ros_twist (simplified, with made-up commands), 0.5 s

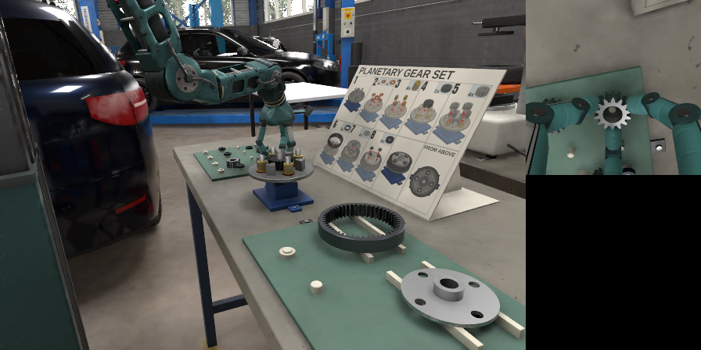R 504 158 25, 0 0 -100, -77 -63 0, 31, tips 0 -25 152, 21 12 151, -20 11 151. Base. Camera -18 -715 318, 45 83 -32, 87 -49 -5

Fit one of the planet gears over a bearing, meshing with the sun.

twist: {linear: {x: -0.031, y: -0.046, z: 0.151}, angular: {x: 0.00, y: 0.00, z: 0.14}}
gripper: {position: 0.016}
thumb: {thumb_x: 0.000, thumb_y: 0.000, thumb_z: -0.002}
index: {index_x: 0.001, index_y: 0.000, index_z: -0.002}
middle: {middle_x: -0.001, middle_y: 0.000, middle_z: -0.001}
cmd_vel: {linear: {x: 0.000, y: 0.000}, angular: {z: 0.000}}
